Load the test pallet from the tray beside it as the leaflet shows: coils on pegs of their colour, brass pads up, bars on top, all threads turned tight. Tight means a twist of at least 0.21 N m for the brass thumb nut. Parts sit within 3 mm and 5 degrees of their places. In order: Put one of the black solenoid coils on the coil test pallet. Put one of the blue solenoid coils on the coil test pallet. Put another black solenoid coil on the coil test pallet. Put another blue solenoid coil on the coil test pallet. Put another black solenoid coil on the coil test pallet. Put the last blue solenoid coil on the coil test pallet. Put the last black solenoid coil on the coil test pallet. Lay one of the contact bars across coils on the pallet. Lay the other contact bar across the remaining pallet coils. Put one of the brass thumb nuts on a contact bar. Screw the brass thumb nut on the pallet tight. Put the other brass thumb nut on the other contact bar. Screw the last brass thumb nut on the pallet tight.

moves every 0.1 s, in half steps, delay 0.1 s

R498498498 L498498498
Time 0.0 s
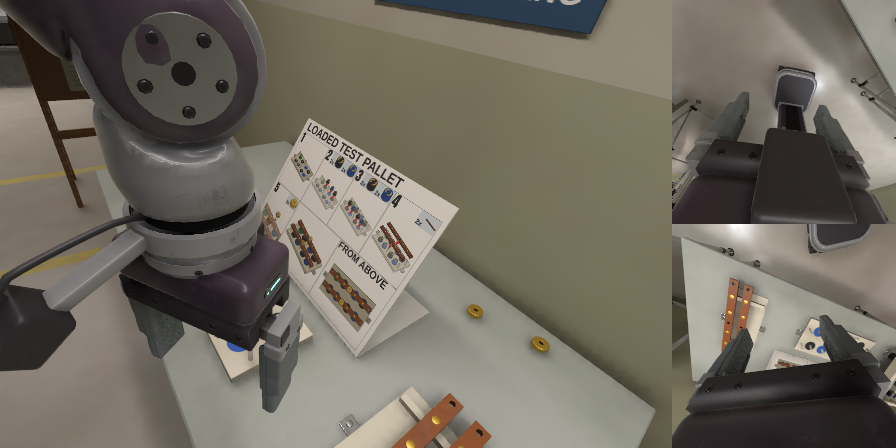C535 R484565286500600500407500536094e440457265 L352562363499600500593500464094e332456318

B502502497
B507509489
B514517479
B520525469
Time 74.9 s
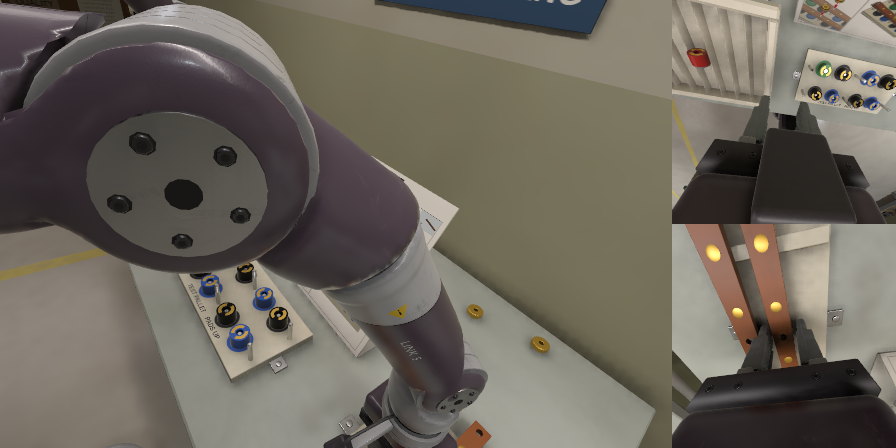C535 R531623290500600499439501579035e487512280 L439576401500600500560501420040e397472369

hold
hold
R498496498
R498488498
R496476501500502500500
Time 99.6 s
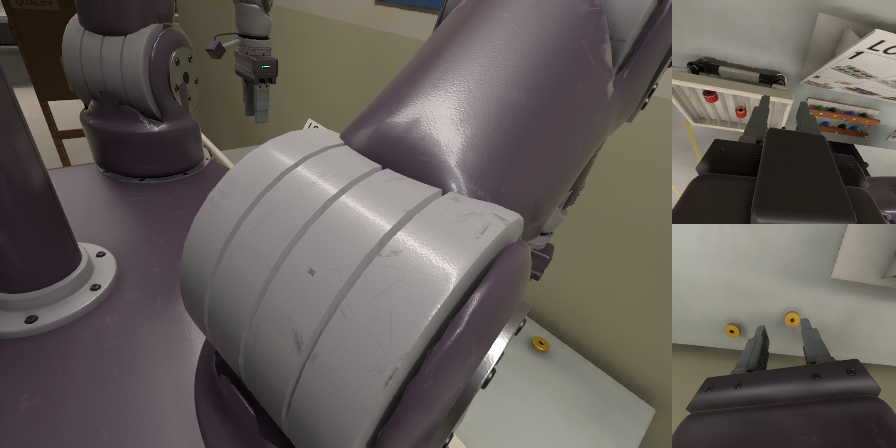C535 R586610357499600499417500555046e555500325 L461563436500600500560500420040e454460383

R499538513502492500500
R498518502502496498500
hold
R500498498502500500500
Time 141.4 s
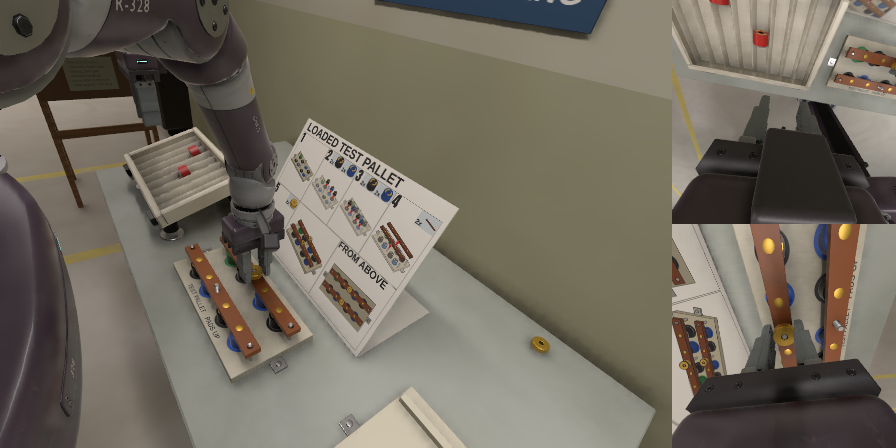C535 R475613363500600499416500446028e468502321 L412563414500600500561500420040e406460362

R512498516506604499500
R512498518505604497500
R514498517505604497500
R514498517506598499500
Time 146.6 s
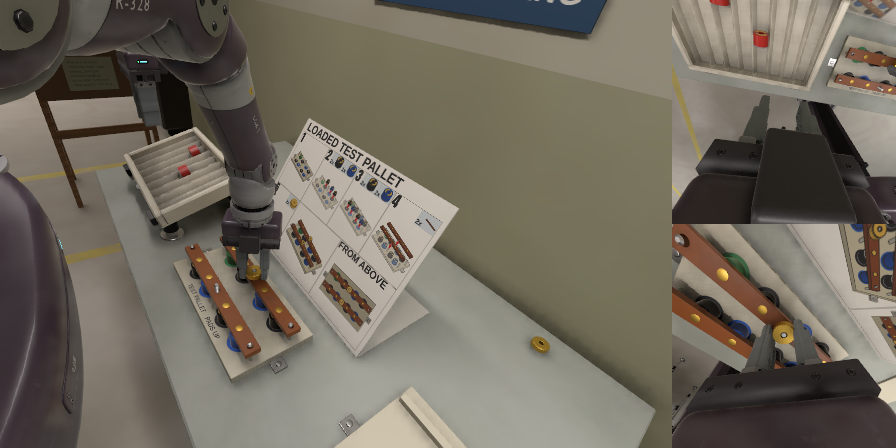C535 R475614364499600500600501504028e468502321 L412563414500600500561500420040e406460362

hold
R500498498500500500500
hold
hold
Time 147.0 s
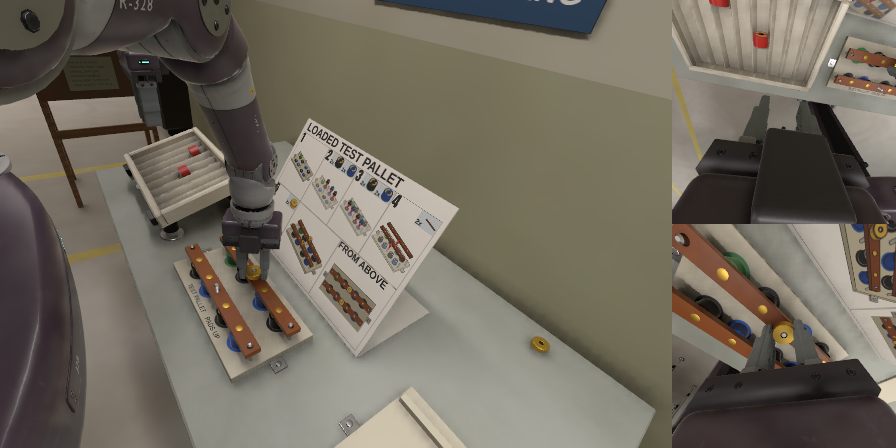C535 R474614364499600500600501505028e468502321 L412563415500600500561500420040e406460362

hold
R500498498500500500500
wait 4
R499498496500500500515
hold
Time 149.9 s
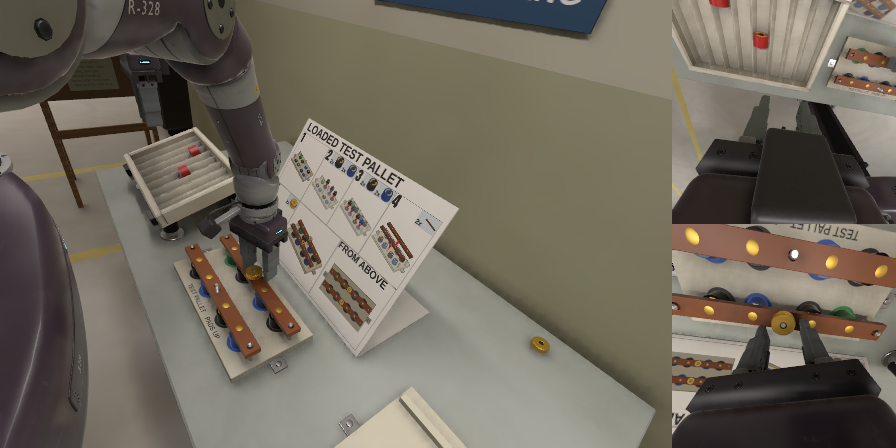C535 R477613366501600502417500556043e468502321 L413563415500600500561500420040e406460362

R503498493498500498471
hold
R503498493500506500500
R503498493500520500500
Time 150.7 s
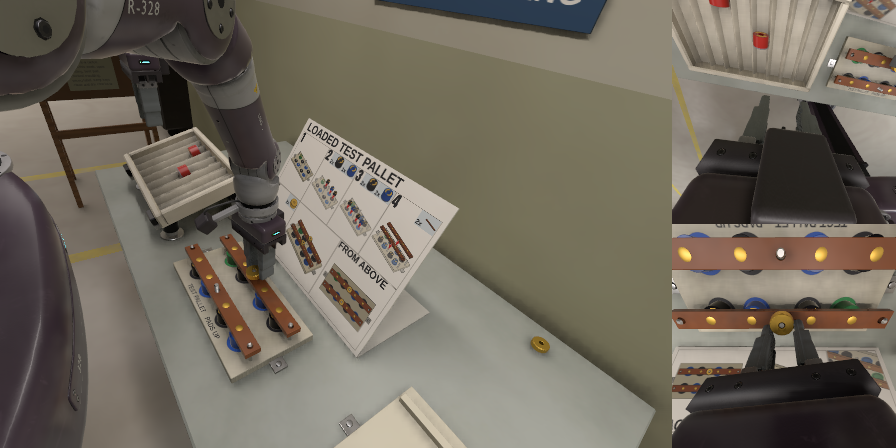C535 R477613366501600501429500570029e468502321 L413563415500600500561500420040e406460362

R497498497500532500500
R498498498500532500500
R496498499500532500500
R496498501502532500500
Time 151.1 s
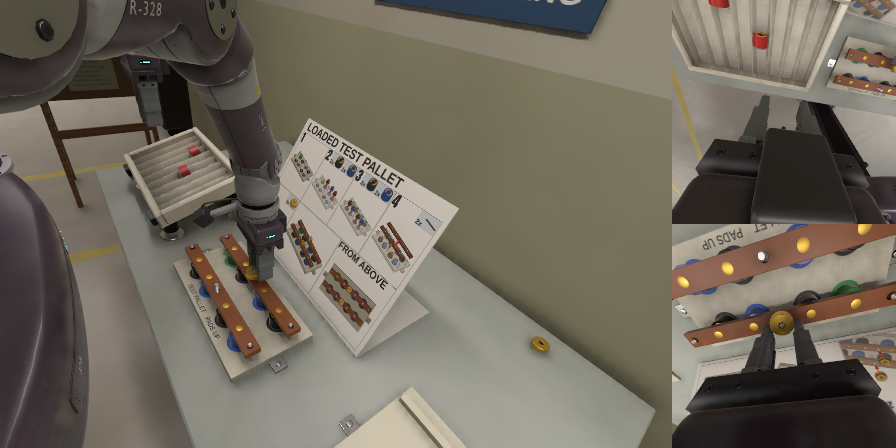C535 R477613366502600501445500584029e469502321 L413563415500600500561500420040e406460362

R494498501502532502500
R495498503502532502500
R493498506502528502500
R493498506502520502500
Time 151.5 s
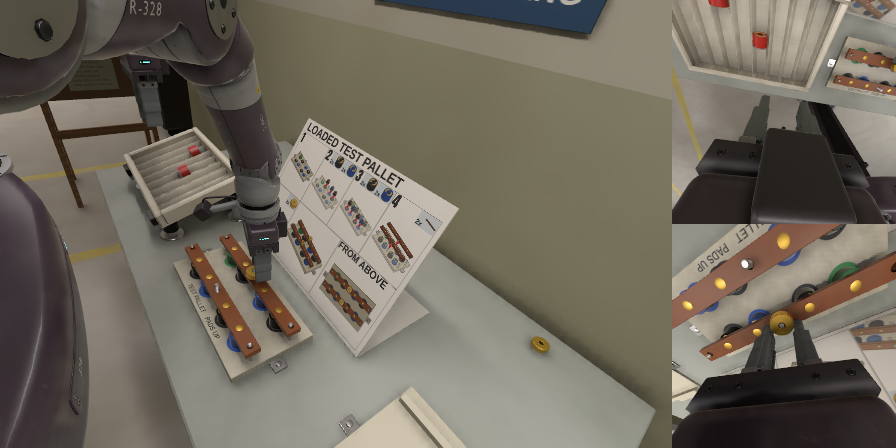C535 R478613365502600501469500595029e469502321 L413563414500600500561500420040e406460362

R491498508502514502500
R491498508502512502500
R492498510502512502500
R492498510502512502500
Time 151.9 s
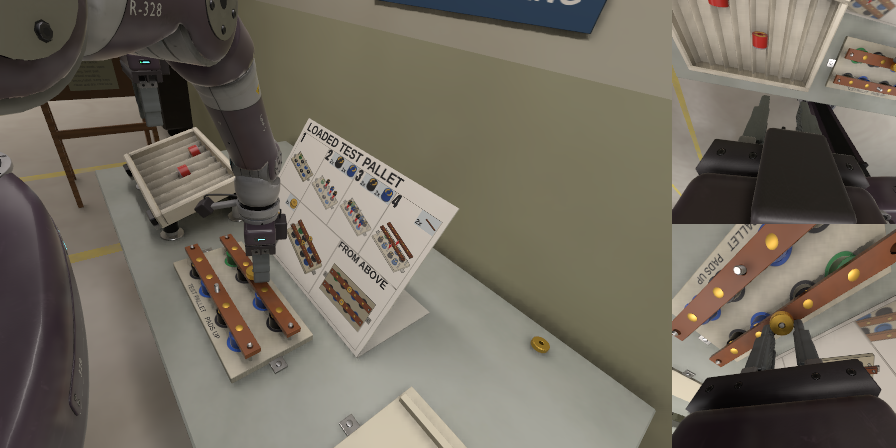C535 R478613364502600500479500598029e469502321 L413563414500600500561500420040e406460362

R492498510504512501500
R492498510504512501500
R492498512504512501500
R492498512504512501500
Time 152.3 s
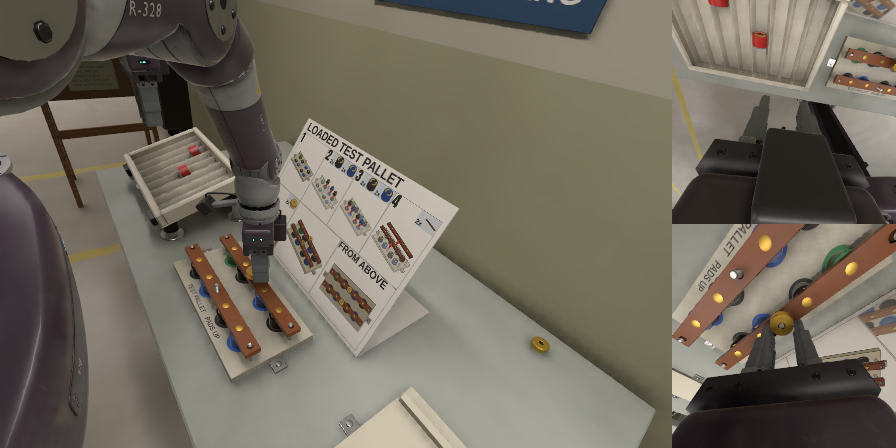C535 R478613364502600499488501599029e468502321 L413563414500600500561500420040e406460363

R492498512504512501500
R493498514504512501500
R493498514504516501500
R493498514506524501500
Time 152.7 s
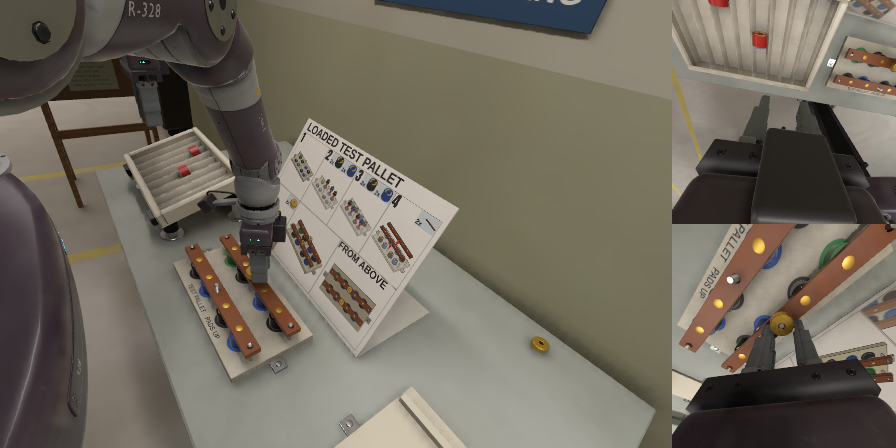C535 R478613364502600499496501600028e469502321 L413563414500600500561500420040e406460363

R493498516506526501500
R493498516506520501500
R494498518506514501500
R494498518506512501500
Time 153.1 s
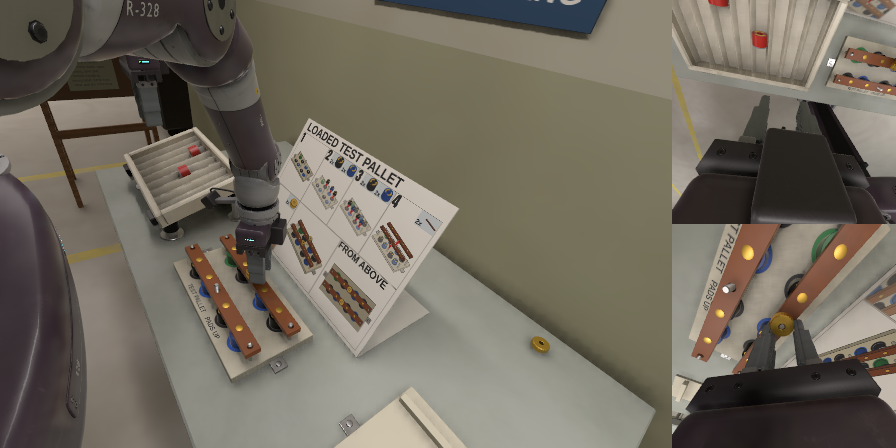C535 R477613363502600499510501599028e468502321 L413563414500600500561500420040e406460363

R494498518506512501500
R494498520506512501500
R494498520506516501500
R494498520506524501500
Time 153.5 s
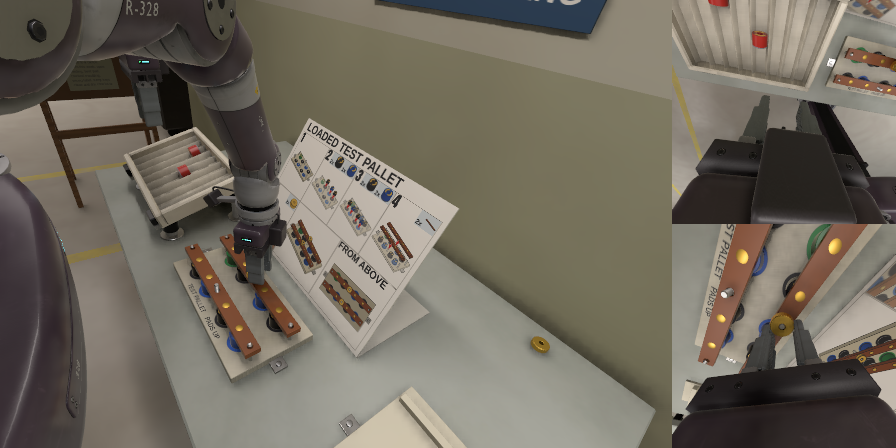C535 R477613363502600499519501598028e468502321 L413563414500600500561500420040e406460363

R494498522506526501500
R494498522506520501500
R497498523508516500500
R497498523508514500500
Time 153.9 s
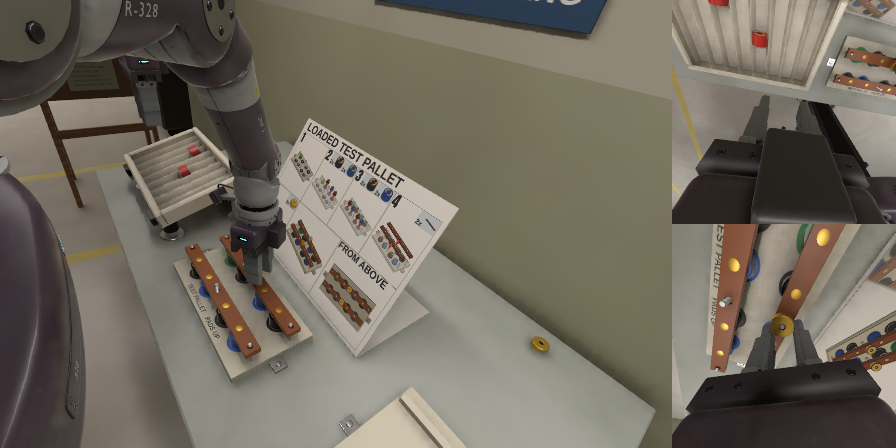C535 R477613363502600498533501594028e469502321 L413563414500600500561500420040e406460363

R497498523508512500500
R497498525508512500500
R497498525508516500500
R497498525508524498500
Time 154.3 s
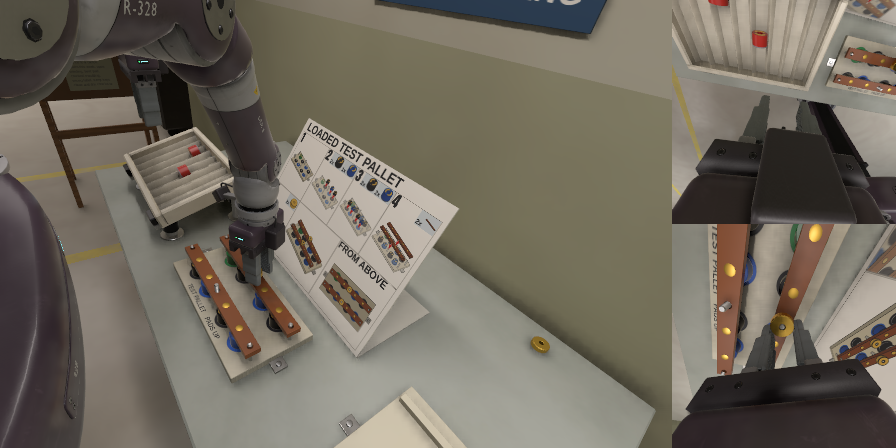C535 R477613362501600498542501591028e469502321 L413563414500600500561500420040e406460363

R497498525508530498500
R498498527508532500500
R498498527508534500500
R500498529508534500500
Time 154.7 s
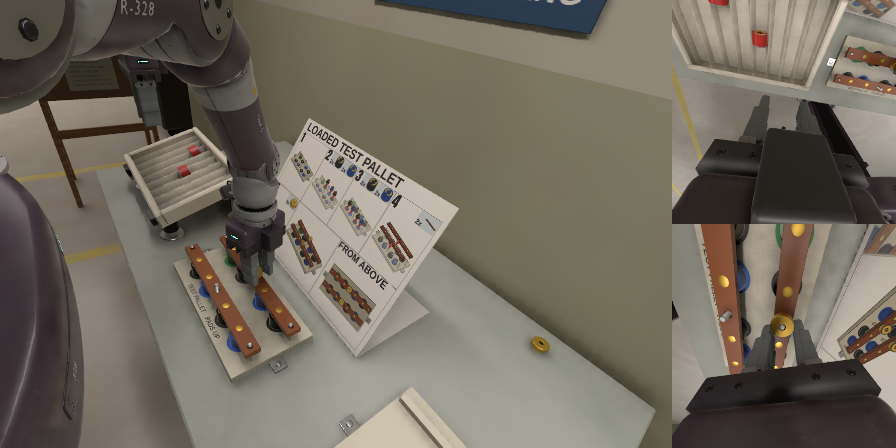C535 R477613362502600498559501581028e468502321 L413563414500600500561500420040e406460363

R500496531508530500500
R502496530510520500500
R501502506500494500500
hold
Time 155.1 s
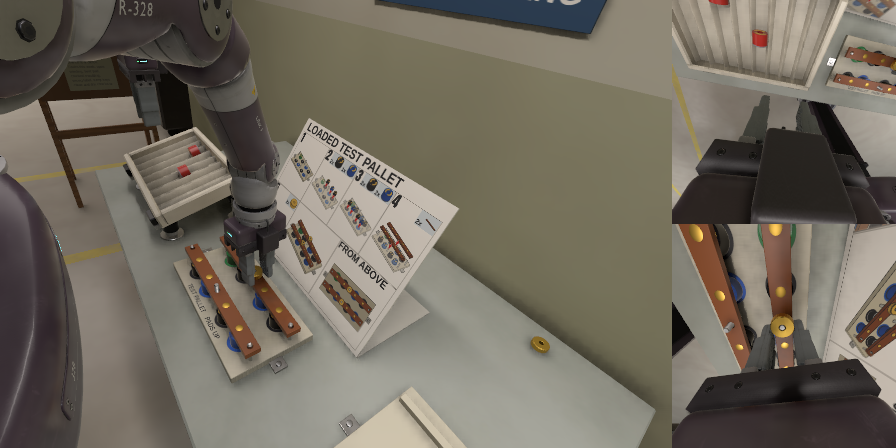C535 R476613362501600497572501569028e468502321 L412563414500600500561500420040e406460363

hold
hold
hold
R502498498500500500500
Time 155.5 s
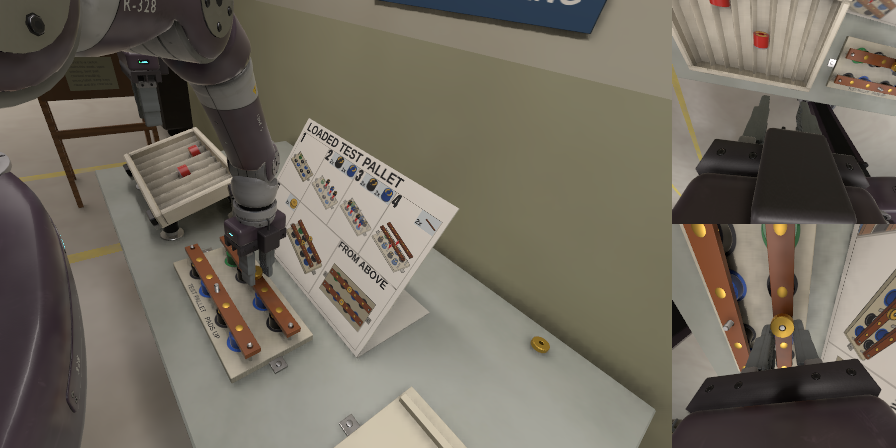C535 R476613362501600496569502572028e468502321 L412563415500600500561500420040e406460363

hold
hold
hold
R501498496
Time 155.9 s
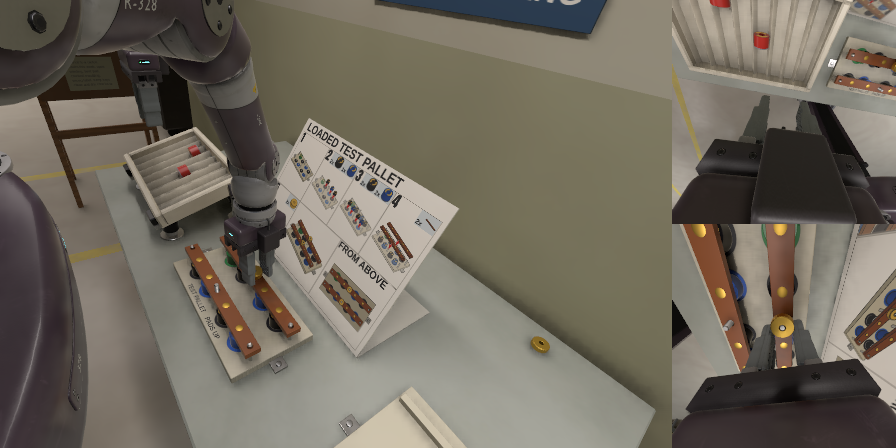C535 R476613362501600496569502572028e468501321 L412563415500600500561500421040e406460363

hold
hold
hold
R501498496500500500515
hold
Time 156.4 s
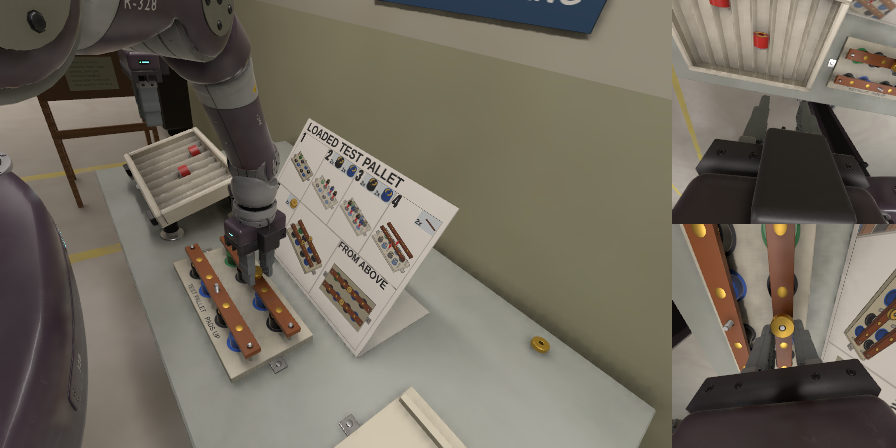C535 R476613362501600496569502572028e468501321 L413563415500600500561500420040e406460362

hold
R493500506505466503500
R485502517509420504500
R487502517507428503500
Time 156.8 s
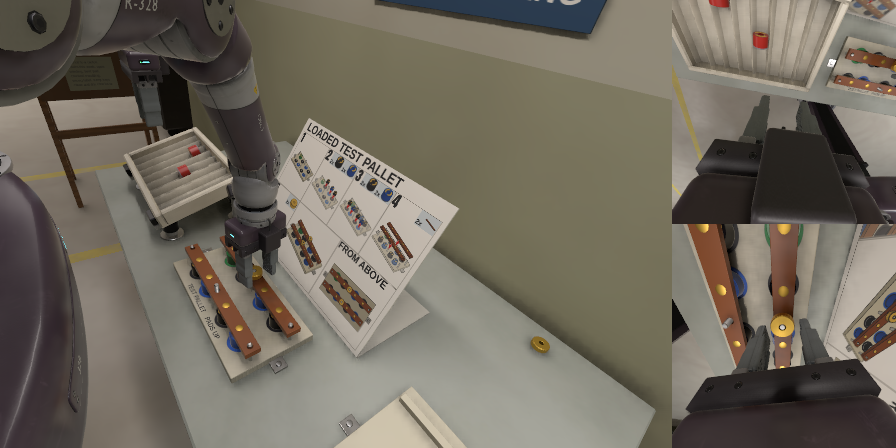C535 R476614362501600497562502579043e468501321 L413563415500600500561500420040e406460362

R493500506504468501500
hold
R500498498500500500500
R502498498
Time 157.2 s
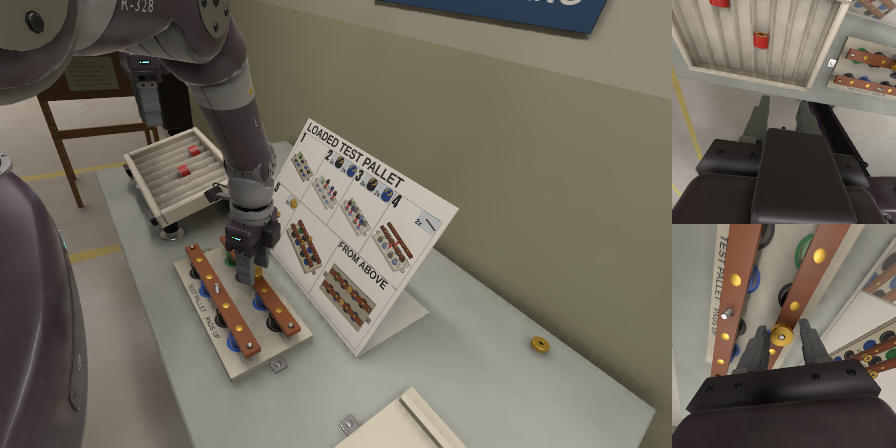C535 R474614365500600501533499594043e468502321 L413563415500600500561500420040e406460362

hold
R500498498500500500460
R500498498500500500460
R499498496500500500460
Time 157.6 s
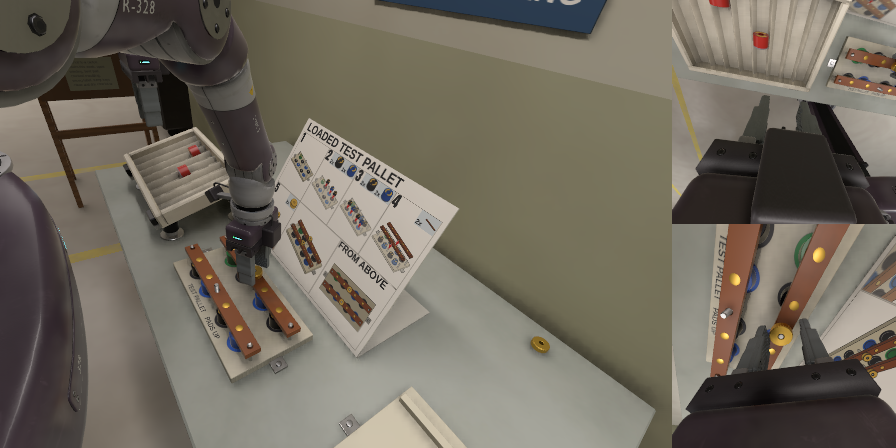C535 R475614365500600500533500594043e468502321 L413563415500600500561500420040e406460362

R501496506504500499490
R501496506502500500490
R501496504502500500490
hold
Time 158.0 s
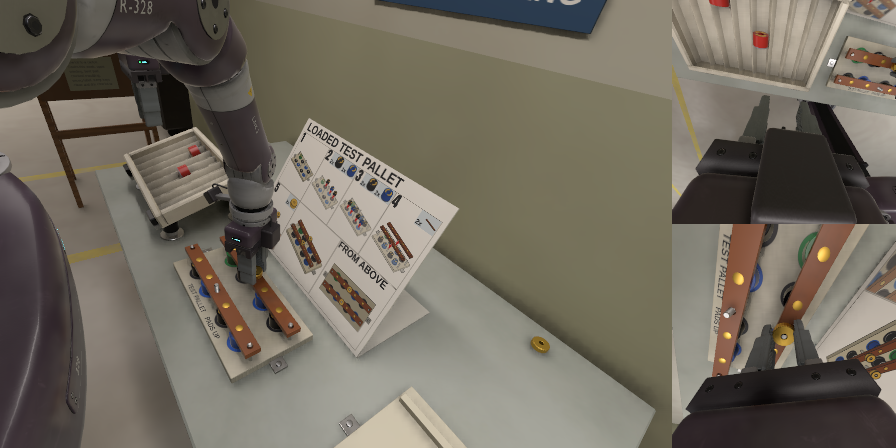C535 R474614364500600500532500595029e467502321 L413563415500600500561500420040e406460362

R501496504502506500500
R501496504502514500500
R501496504502518500500
R501496504502520500500
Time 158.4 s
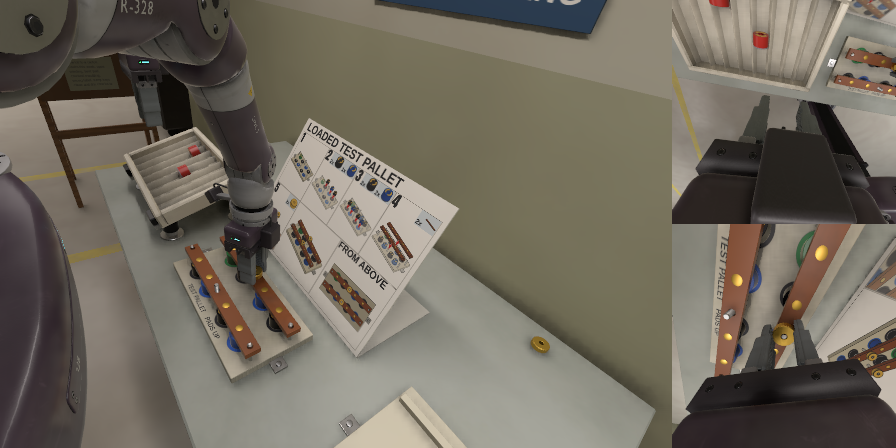C535 R474614364500600500537500593029e468502321 L413563415500600500561500420040e406460362

R501496504502516500500
R501496504502510500500
R501496504502508500500
R501496504502508500500
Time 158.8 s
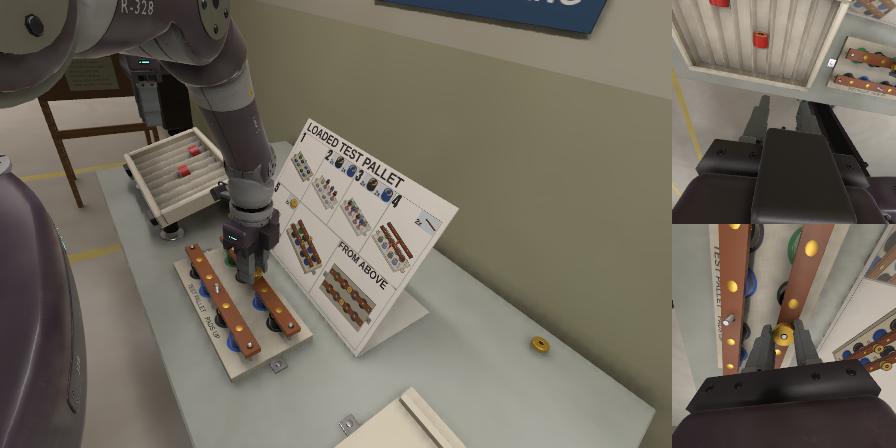C535 R474614364500600500546500589029e468502321 L413563415500600500561500420040e406460362

R501496504502508500500
R501496504502508500500
R501496504502508500500
R501496504502508500500
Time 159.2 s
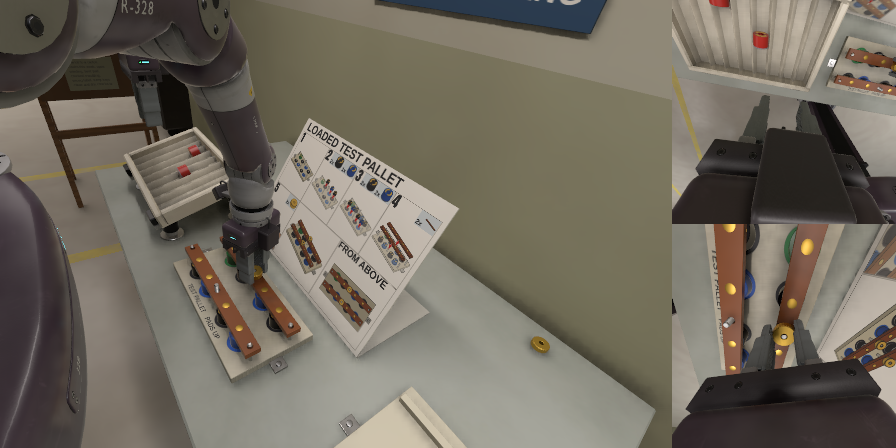C535 R474614364500600500550500587029e468502321 L413563415500600500561500420040e406460363

R501496504502508500500
R501496504502508500500
R501496504502508500500
R501496504504510499500
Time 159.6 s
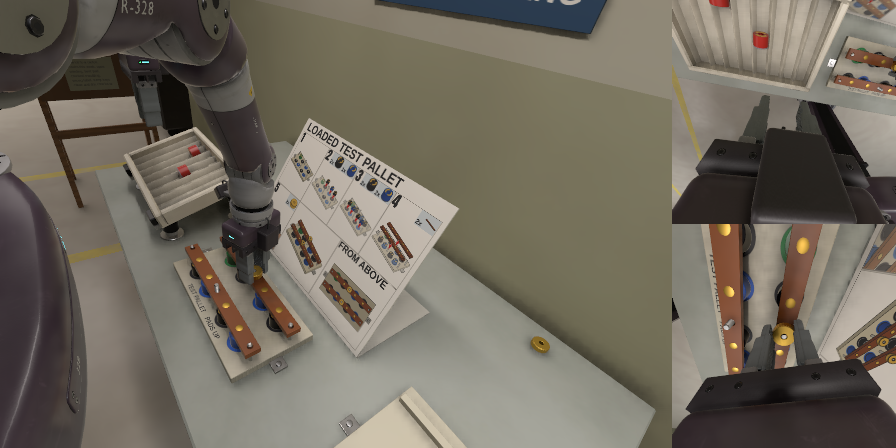C535 R474614364500600500554500584029e468502321 L413563415500600500561500420040e406460363

R501496504502510500500
R501496504502508500500
R500498498500498500500
hold
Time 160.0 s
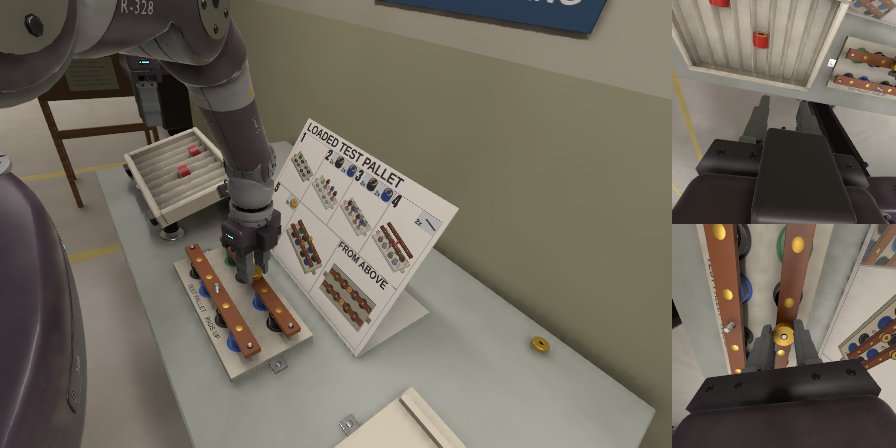C535 R474614364500600500558500582029e468502321 L413563415500600500561500420040e406460362

hold
hold
hold
R500498498500500500517
hold
